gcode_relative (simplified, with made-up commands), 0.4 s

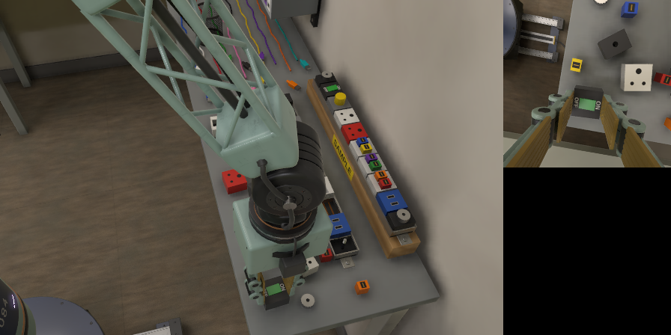R 660 -152 64, 1 0 -100, 100 6 1, 43. Base. Camera 532 -459 817, 16 60 -78, 97 -25 1

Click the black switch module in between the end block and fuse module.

G91 G1 X32.9 Y85.7 Z19.4 A-0.2 B-0.2 C-0.6 S32.9
